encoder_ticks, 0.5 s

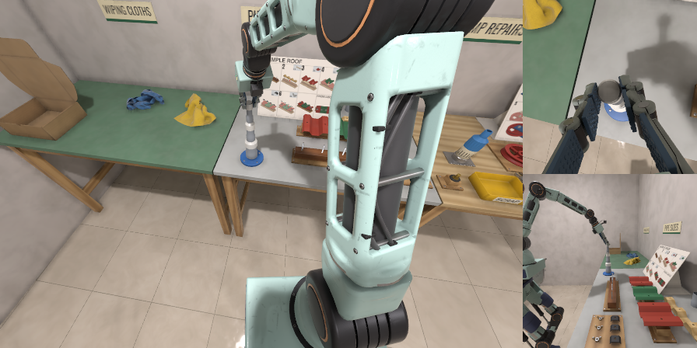R joints -9 22 8 95 -6 33 5, 644 161 293, 50 13 -86, 25 -97 0, 26. Torso joints 360. Base. Camera -6 133 691, 63 -1 -78, -2 -100 0
1950,2295,2139,3128,1978,2423,2104,26,360,0,0,2048

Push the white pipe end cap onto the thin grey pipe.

1947,2311,2136,3134,1975,2409,2107,0,360,0,0,2048
